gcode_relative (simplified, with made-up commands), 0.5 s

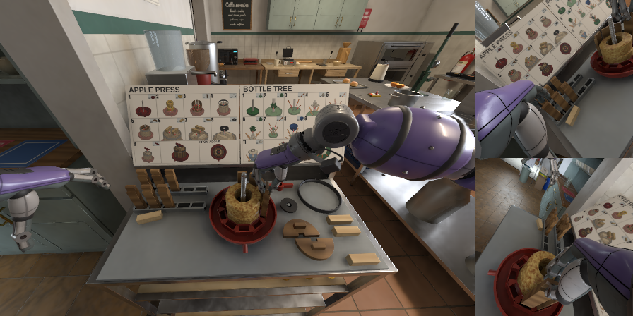R 407 -157 188, 0 0 -100, 52 86 0, 5, tips 15 35 125, 25 53 126, 6 56 125, -10 43 56. L 392 274 230, 0 0 -100, -87 49 0, 96, tips 15 24 116, 21 -118 116, 4 -118 118, -13 -119 114. Base. Head -12 38. Camera 136 -18 518, 77 -16 -61, -21 -98 0

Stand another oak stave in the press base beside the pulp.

T1 G91 G1 X2.3 Y1.9 Z-5.3 A-0.8 B1.0 C-4.1 S0.0
